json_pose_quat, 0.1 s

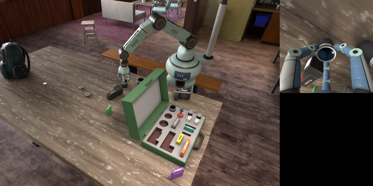R 309 -480 58, 0 -1 -100, 31 95 -1, 45, tips 0 -30 146, 26 15 146, -27 16 147. Base. Camera 1558 -65 921, -78 -17 -60, -23 97 1
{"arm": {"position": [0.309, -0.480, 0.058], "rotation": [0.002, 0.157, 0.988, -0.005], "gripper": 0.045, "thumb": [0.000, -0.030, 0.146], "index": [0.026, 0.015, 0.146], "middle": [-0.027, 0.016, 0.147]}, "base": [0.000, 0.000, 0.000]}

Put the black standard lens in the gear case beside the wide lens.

{"arm": {"position": [0.309, -0.480, 0.063], "rotation": [0.002, 0.155, 0.988, -0.005], "gripper": 0.030, "thumb": [0.000, -0.013, 0.141], "index": [0.008, 0.004, 0.138], "middle": [-0.006, 0.003, 0.137]}}
